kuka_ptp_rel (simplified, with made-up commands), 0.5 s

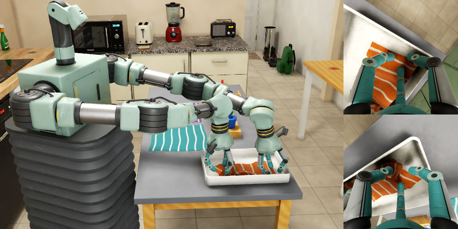R joints 87 -13 -101 54 -118 94 76, 551 130 41, 7 -1 -100, -79 61 -6, 41, tips 0 -29 147, 24 14 146, -25 14 146. L joints 81 12 -89 34 -130 86 -8, 725 206 25, 22 9 -97, 97 -14 21, 32, tips 0 24 147, 21 -12 147, -21 -12 147. Torso joints 384. Base. Camera 799 -933 739, -35 84 -41, 93 37 -3

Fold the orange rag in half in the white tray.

R: PTP_REL {A1 -1.45, A2 -0.50, A3 -0.45, A4 -1.63, A5 -0.26, A6 -1.18, A7 -0.38}
R: GRIP(41.9)
L: PTP_REL {A1 0.00, A2 -0.05, A3 0.00, A4 -0.07, A5 0.00, A6 0.00, A7 -0.02}
L: GRIP(32.7)
L: SET_middle({middle_x -0.5, middle_y 1.0, middle_z -0.6})
